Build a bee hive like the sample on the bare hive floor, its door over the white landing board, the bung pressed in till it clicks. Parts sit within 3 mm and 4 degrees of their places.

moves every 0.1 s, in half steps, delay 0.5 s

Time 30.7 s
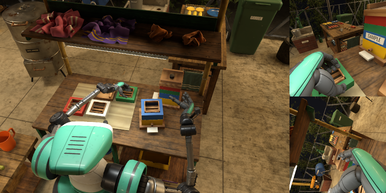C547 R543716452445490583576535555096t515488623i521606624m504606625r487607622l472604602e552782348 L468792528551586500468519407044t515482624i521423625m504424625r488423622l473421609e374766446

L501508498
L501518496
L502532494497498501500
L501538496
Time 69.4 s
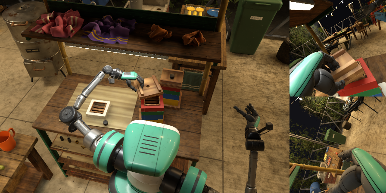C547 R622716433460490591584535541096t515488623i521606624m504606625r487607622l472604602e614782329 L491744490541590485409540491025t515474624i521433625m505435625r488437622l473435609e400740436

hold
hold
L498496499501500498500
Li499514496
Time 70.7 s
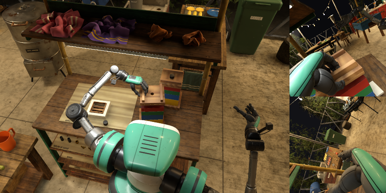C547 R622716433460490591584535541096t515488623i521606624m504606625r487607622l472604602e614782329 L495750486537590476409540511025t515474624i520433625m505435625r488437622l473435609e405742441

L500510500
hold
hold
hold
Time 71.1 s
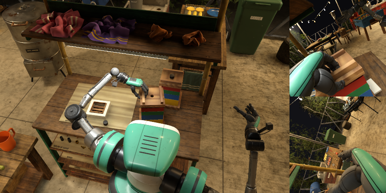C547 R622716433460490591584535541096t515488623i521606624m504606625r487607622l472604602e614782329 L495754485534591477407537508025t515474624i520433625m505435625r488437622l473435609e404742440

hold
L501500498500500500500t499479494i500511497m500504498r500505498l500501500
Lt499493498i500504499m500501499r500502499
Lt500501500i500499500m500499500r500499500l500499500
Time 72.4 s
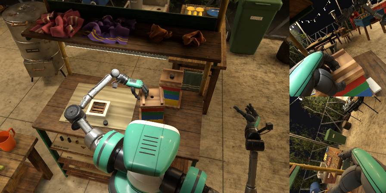C547 R622716433460490591584535541096t515488623i521606624m504606625r487607622l472604602e614782329 L495756485535591477407537508031t515477625i520430625m505432625r487435621l473432609e403742439

hold
hold
hold
L498488499
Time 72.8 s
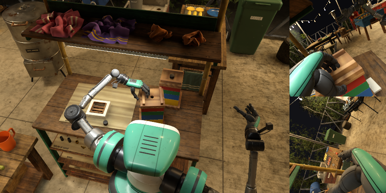C547 R622716433460490591584535541096t515488623i521606624m504606625r487607622l472604602e614782329 L495756485535591477407537508050t515486624i521421625m504422625r487421621l473419609e403742439

L498474499
L495456502
L485448505t500502500i500498500m500498500r500499500l500499500
L462456518494502500500
L438476531489506500500r500499500
L419496541487506502500
L410506544491504501500
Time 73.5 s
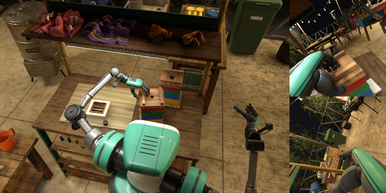C547 R622716433460490591584535541096t515488623i521606624m504606625r487607622l472604602e614782329 L495753485535591477407537508049t515485624i521421625m504421625r487421621l473418609e404742440

L405514544e500492500
L406522542502500501500e500496500
L416528537508498501500e495502492
L431536530513496500500e489504490
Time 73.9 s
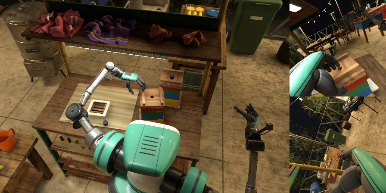C547 R622716433460490591584535541096t515488623i521606624m504606625r487607622l472604602e614782329 L486745489534590473408537508052t515487624i521420625m504420625r487420621l473418609e405741441

L455534520511496500500
L476526508508496501500
L493514502
hold
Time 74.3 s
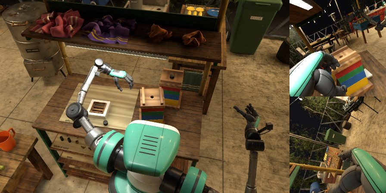C547 R622716433460490591584535541096t515488623i521606624m504606625r487607622l472604602e614782329 L465749499534590471408537507052t515487624i521420625m504420625r487420621l473418609e406741442

hold
hold
L500500500
B494504505
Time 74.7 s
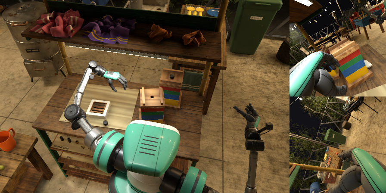C547 R622716433460490591584535541096t515488623i521606624m504606625r487607622l472604602e614782329 L459755501535591477407537508052t515487624i521420625m504420625r487420621l473418609e404741440

B484510514
B472517524
B463522532
B457525536
B456526538
B459524535
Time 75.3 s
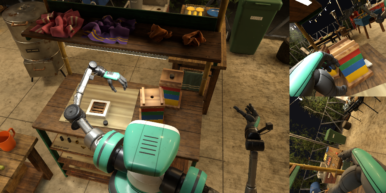C547 R622716433460490591584535541096t515488623i521606624m504606625r487607622l472604602e613782329 L459755501534591477407537507052t515487624i521420625m504420625r487420621l472418609e402741439

B466520530
B476514521
B488507512
hold
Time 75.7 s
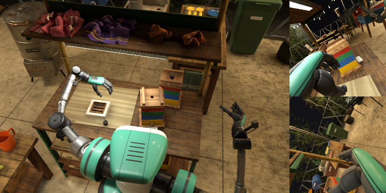C547 R601716434453490587581535548096t515488623i521606624m504606625r487607622l472604602e601782330 L432755489536591480407537500052t515487624i521420625m504420625r487420621l473418609e382741422

hold
hold
hold
hold
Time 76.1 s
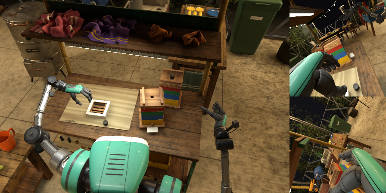C547 R578715433445490583576534555096t515488623i521606624m504606625r487607622l472604602e588782330 L405755472538591484408537491052t515487624i521420625m504420625r487420621l473418609e361741402

hold
hold
hold
L508508501497502503500
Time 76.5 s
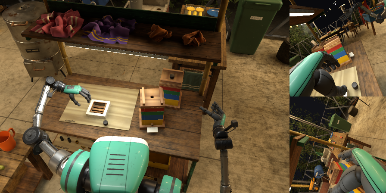C547 R579717435445490583576535555096t515488623i521606624m504606625r487607622l472604602e588782330 L406755473538591484407537491052t515487624i521420625m504420625r487420621l473418609e362741402

L516522502492504505500
L534544506484508509500
L552566510478510513500
L565584513479510518500
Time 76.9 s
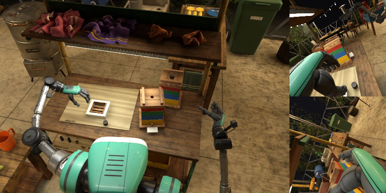C547 R578716434445490583576535555096t515488623i521606624m504606625r487607622l472604602e588782330 L405755473538591484407537491052t515487624i521420625m504420625r487420621l473418609e362741402

L571592511482508521500
L572598507494504523500
L568598506506502525500e516514514
L559592502515502523500e505508504
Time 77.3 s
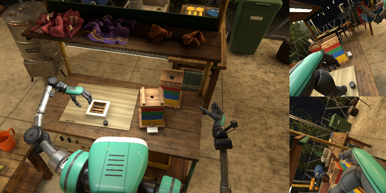C547 R578716434445490583576535555096t515488623i521606624m504606625r487607622l472604602e588782330 L408759473534591478406533492052t515487624i521420625m504420625r487420621l473418609e364742405

L549582501520500520500
L532562501520500516500
L515542499514500509500
L504520499508500503500
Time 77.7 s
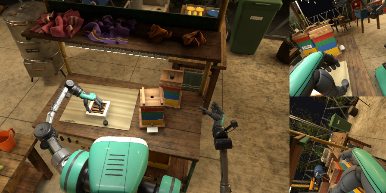C547 R578716434445490583576535555096t515488623i521606624m504606625r487607622l472604602e588782330 L423780475518592466402517494052t515487624i521420625m504420625r487420621l472418609e372747413

hold
hold
L500498500500500500500
hold
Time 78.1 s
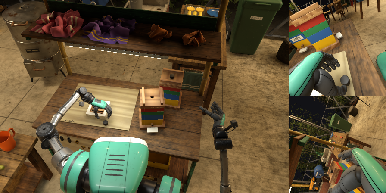C547 R578716434445490583576535555096t515488623i521606624m504606625r487607622l472604602e588782330 L431794475506597476400505496052t515487624i521420625m504420625r487420621l473418609e372748413

L500502500
L499512497
L499524496
L501538496
L501540496
L501534498
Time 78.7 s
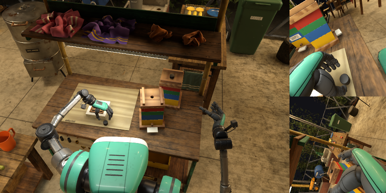C547 R578716434445490583576535555096t515488623i521606624m504606625r487607622l472604602e588782330 L432797476504598479400504497052t515487624i521420625m504420625r487420621l473418609e371749412

L500520500
L500508500
hold
hold
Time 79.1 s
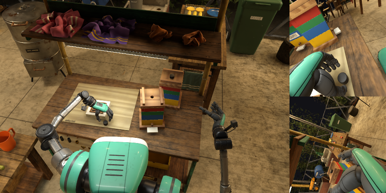C547 R578716434445490583576535555096t515488623i521606624m504606625r487607622l472604602e588782330 L432801475504598479400504497052t515487624i521420625m504420625r487420621l473418609e371750412

Lt500494500i500505500m500505500r500505500l500504500
hold
Li500505500m500505500r500505500l500504500
Lt500496500i500505500m500505500r500505500l500504500
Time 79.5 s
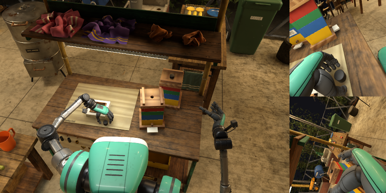C547 R578716434445490583576535555096t515488623i521606624m504606625r487607622l472604602e588782330 L432806475504598479400504497052t515487624i521420625m504420625r487420621l473418609e371752412

Lt500496500i500505500m499505500r500505500l500504500
Lt500496500i500505500m499505500r500505500l500504500
Lt500496500i500505500m500505500r500505500l500504500
Lt500496500i500505500m500505500r500505500l500504500
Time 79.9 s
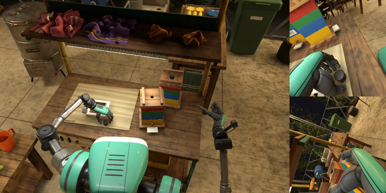C547 R578716434445490583576535555096t515488623i521606624m504606625r487607622l472604602e588782330 L432806475504598479400504497043t515482624i521424625m504424625r487424621l473421609e371752412

Lt500496500i500505500m500505500r500505500l500504500
Lt500498500i500501500m500505500r500505500l500505500
Lt500500499m500502500r500505500l500505500
Lt501489498i500506499m500502499r500504500l500507500
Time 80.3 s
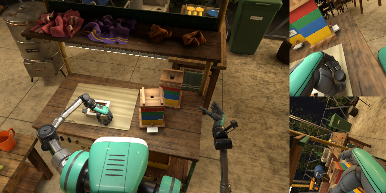C547 R578716434445490583576535555096t515488623i521606624m504606625r487607622l472604602e588782330 L432806475504598479400504497033t515478624i521430625m504430625r487430621l472426609e371752412

Lt502480495i499511497m500503498
Lm500504498
L500494500t501481495i499512497m501506498r500501500l500502500
L500484500r500501500
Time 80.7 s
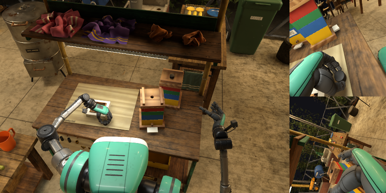C547 R578716434445490583576535555096t515488623i521606624m504606625r487607622l472604602e588782330 L432806475504598479400504497027t515476625i521433626m504435626r487437622l472432610e371752412

L500466500i500513496
L501448498t501481494m500507498
L501446498t502480494i499513496
L500456500t502479494
